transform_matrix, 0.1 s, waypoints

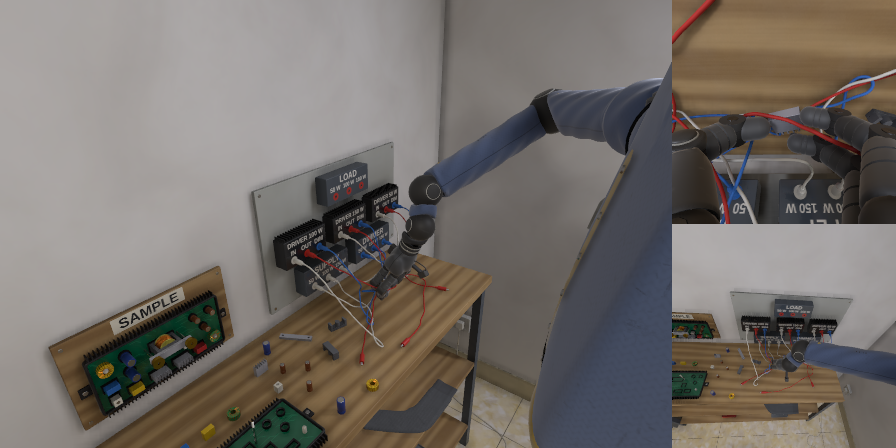R 684 -345 65, 43 -1 -90, 8 100 3, 23, tips 0 -26 160, 15 26 162, -15 15 158. Base. Camera 113 538 750, 60 -70 -40, -77 -63 -6
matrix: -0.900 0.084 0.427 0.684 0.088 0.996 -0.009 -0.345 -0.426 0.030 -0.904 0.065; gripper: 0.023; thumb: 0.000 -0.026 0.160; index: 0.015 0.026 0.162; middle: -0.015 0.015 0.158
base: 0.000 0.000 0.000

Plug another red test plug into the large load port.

matrix: -0.897 0.087 0.434 0.684 0.093 0.996 -0.007 -0.345 -0.433 0.034 -0.901 0.065; gripper: 0.009; thumb: 0.000 -0.018 0.156; index: 0.015 0.014 0.157; middle: -0.015 0.014 0.158
base: 0.000 0.000 0.001
